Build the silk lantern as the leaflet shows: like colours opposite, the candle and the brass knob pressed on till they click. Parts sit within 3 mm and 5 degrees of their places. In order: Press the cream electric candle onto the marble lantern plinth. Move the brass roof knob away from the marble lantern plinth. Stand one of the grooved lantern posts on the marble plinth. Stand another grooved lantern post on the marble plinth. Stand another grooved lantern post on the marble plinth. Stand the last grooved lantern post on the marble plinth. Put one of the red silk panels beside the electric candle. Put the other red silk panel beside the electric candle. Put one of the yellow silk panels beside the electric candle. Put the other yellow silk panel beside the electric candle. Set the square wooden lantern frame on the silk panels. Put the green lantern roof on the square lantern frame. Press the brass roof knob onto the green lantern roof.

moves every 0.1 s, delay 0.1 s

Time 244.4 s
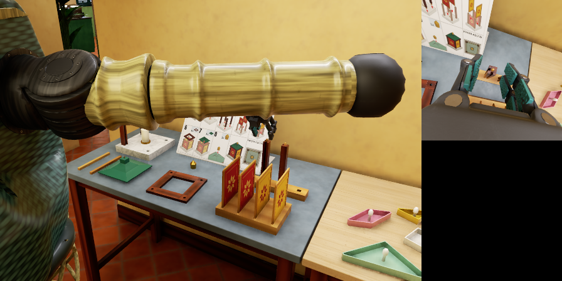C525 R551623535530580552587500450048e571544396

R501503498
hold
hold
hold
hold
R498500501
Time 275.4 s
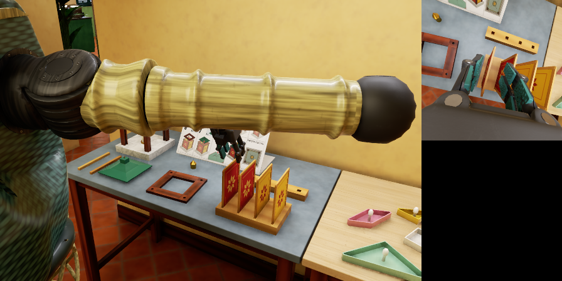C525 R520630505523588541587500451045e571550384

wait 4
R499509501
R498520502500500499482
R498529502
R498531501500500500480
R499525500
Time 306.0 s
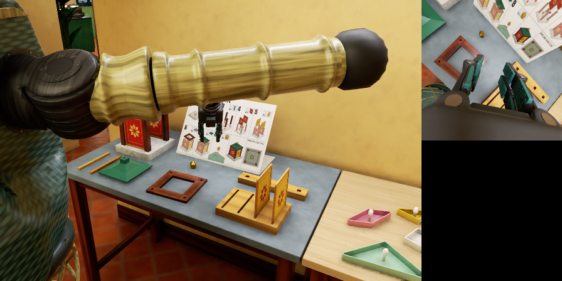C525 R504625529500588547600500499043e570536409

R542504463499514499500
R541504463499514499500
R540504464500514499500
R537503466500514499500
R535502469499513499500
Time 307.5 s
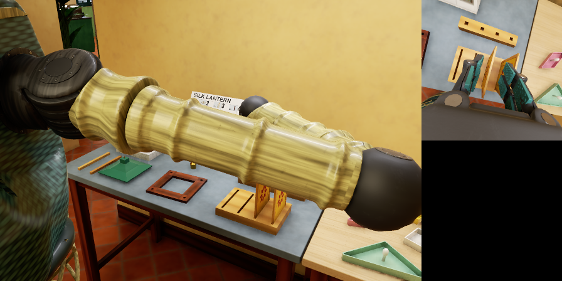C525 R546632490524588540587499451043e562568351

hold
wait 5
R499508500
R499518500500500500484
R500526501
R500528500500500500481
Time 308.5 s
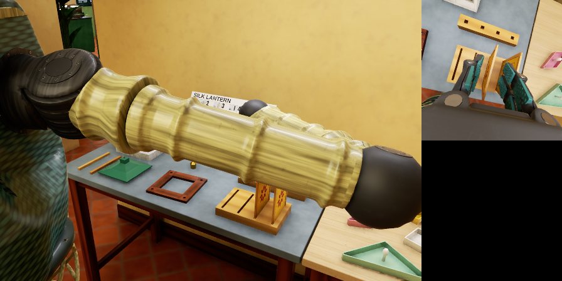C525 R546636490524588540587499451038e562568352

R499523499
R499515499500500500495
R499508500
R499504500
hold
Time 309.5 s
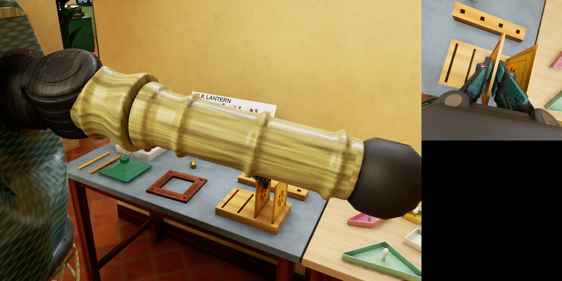C525 R546647490524588540587499450012e563566355

hold
hold
hold
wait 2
R499490500
R499480500
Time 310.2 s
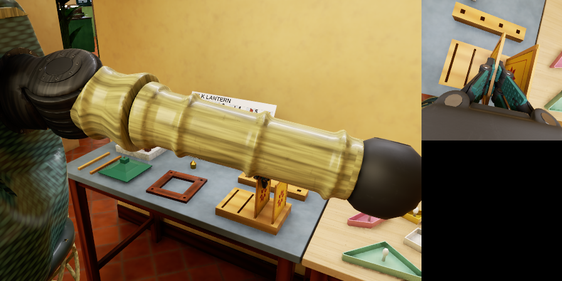C525 R546647490524588540587499450002e563566355

R498473501
R496470504
R486471514
R476474525
R468478533
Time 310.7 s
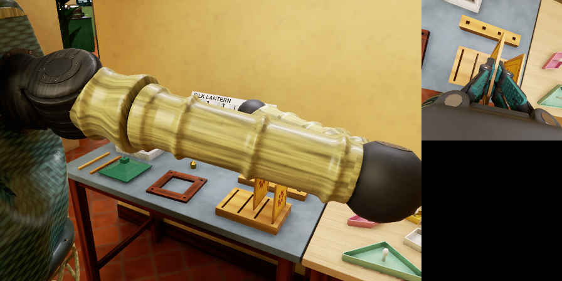C525 R543633493523588541587500450002e564566356

R463483537
R461485538
R462485537
R462485537
R462485537
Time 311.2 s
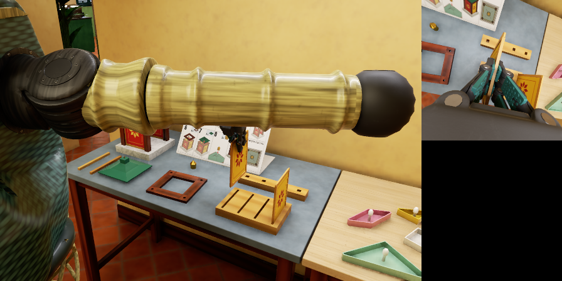C525 R524624512524588540587499450002e571546389

R462486537
R462485537e489471561
R462484538
R462486537
R462485538
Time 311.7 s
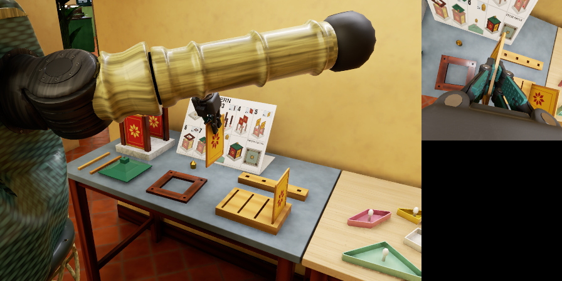C525 R504616533524588540587499450002e566527425

R462485537
R462484537
R463485537
R463485538
R462485537
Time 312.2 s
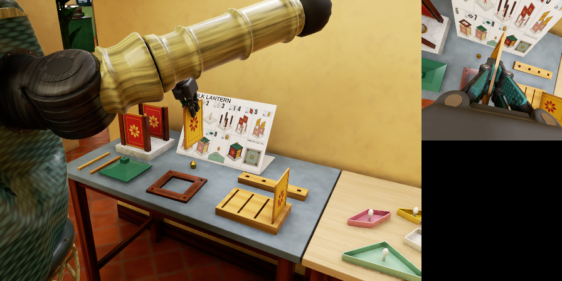C525 R484608554524588540587499450002e552514455

R462485537501499501500e471491539
R463486537e469493538
R463485537e468492536
R463485537e466493535
R462485537e465494534
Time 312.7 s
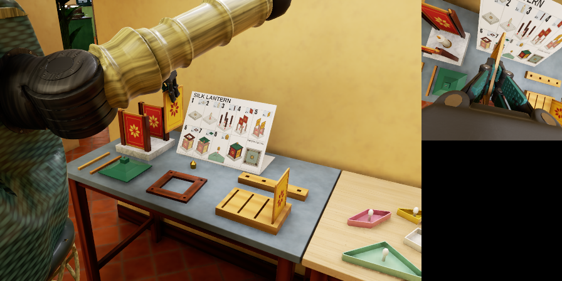C525 R464601575523589540587500451002e535508477

R462485537e464495532
R463486537e463497531
R463487537
R463490537
R462492538
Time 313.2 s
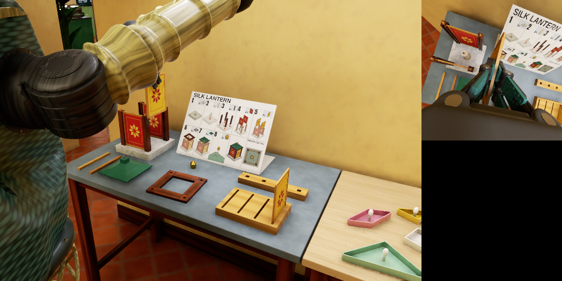C525 R443593595523589540587500451002e514506495

R462495538
R463498537
R467499534
R471499530
R475500525
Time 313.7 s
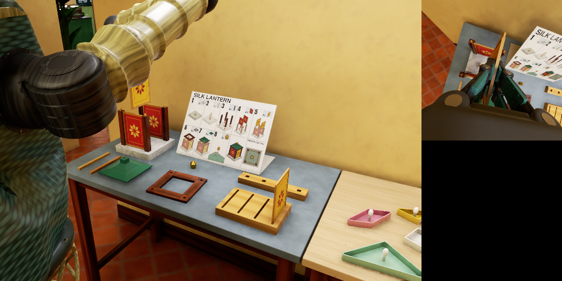C525 R423591616523589540587499451002e491509510

R479501522
R484502518
R487503514
R491504509
R494505506
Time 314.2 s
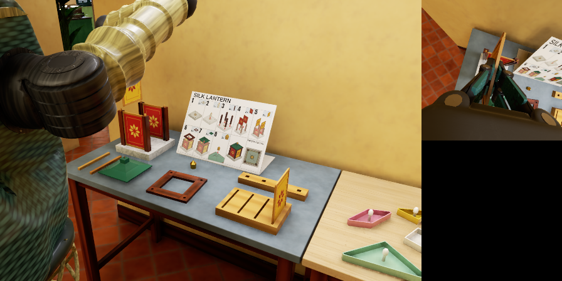C525 R412592627523589540587500451002e477513516

hold
hold
hold
hold
hold
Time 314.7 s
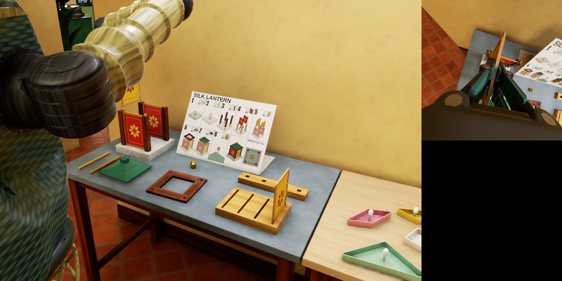C525 R411593629523588541587500451002e474514517

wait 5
R499501501
R499501502
R498502503
R497502504
R497502503
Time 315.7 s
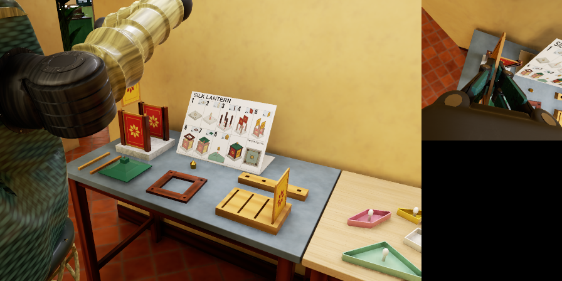C525 R410594630523588541587500451002e474515518

R498501503
R499501504
R499501504
R498502503
R498503501
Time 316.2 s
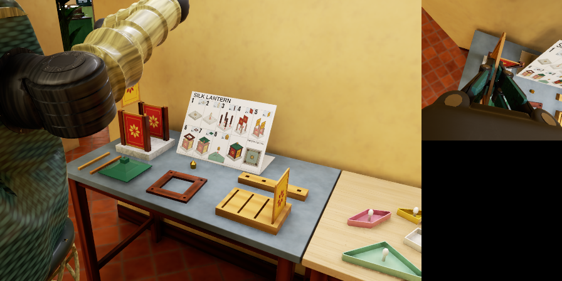C525 R409595632523588541587500451002e471517519

R499504500
R500504500
R500505500
R500505500
R500505499
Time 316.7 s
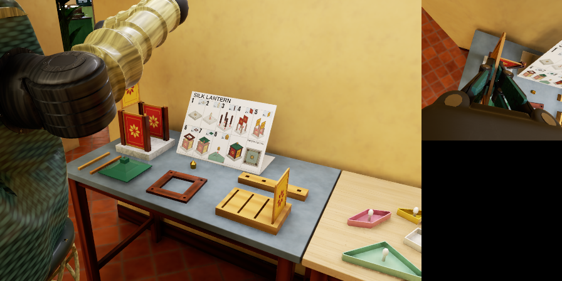C525 R409597632523588541587500451002e471518519

R499504499
R500504500
R500505500
R500504500
hold
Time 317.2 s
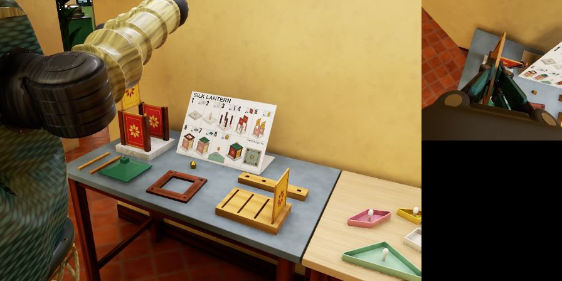C525 R409600632523588541587500451002e471519519

hold
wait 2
R500509500
R500519500
R499531500
R499538500
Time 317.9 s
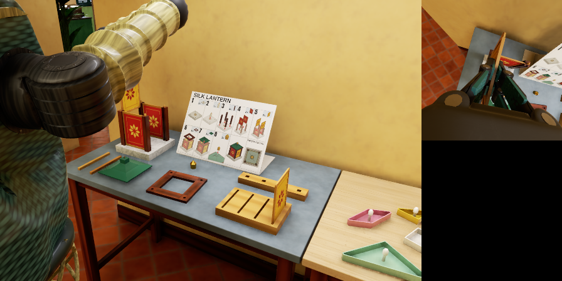C525 R409604632523588541587500451002e470522520

R499544499
R500545500
R500544500
R500542499
R500534499
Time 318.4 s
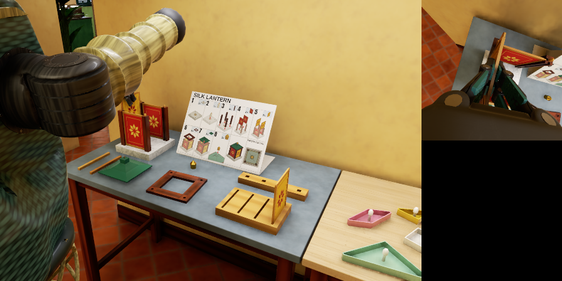C525 R409628632523588541587500451002e468534523

R500525499
R499516500
R499512499
R500506500
hold
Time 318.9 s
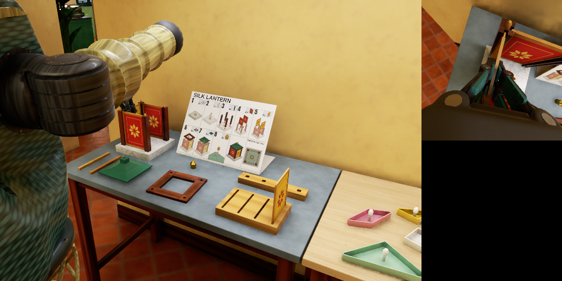C525 R409640632523588541587500451003e466542524

hold
R500502500
R500501500500500499534
hold
hold
R501499500
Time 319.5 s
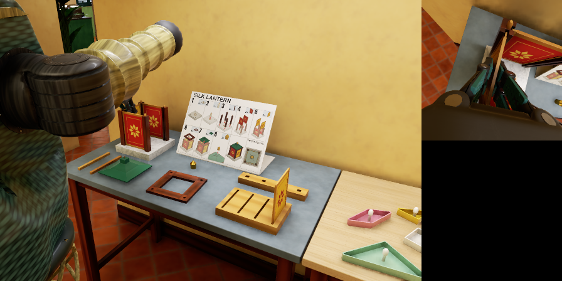C525 R409641632524588541587499451019e465542524

hold
hold
R500498500
R500490500
R500480499
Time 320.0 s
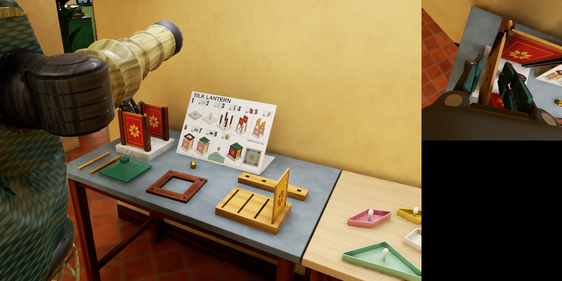C525 R409640632524588541587499451040e466542524

R501471498
R503467496
R511465489e523478492
R521469478e535476488
R532479470
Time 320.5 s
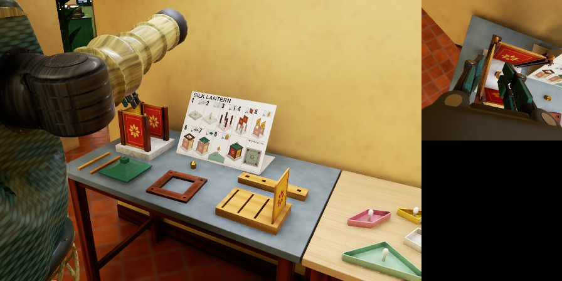C525 R411625630524588541587499451040e472532521

R537489464
R539496461
R540498461
R540500461
R540501460
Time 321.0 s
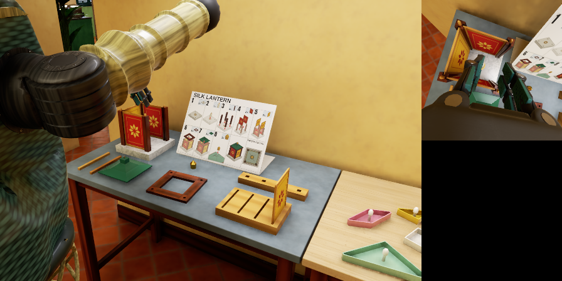C525 R430619611524588542587500451040e497520510

R541501460
R540502461499501500503
R540503461
R540504460
R540504460
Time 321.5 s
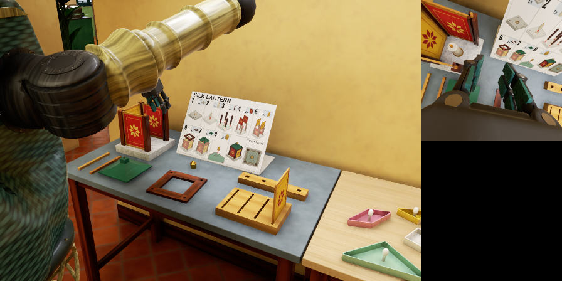C525 R452619589524588542587500451043e520516494

R540504461499500500500e539503463
R539504461
R540505461
R539504461
R539504461
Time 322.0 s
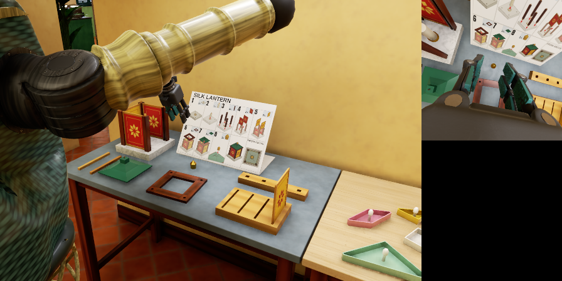C525 R474621568523588542587500451043e541516473

R539503461
R539503461
R539504461
R539504461e527515443
R539503462e525519440
